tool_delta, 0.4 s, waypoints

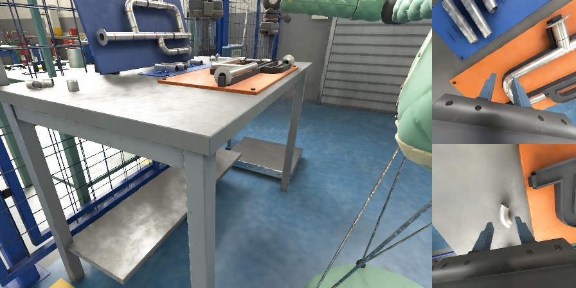R 244 83 1202, 0 100 0, -53 0 -85, 46. L -36 32 882, 1 100 -1, 95 0 30, 34. Camera 943, 0 43 90, 100 -1 0

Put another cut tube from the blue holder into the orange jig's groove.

R500500500 L559414506499501442500
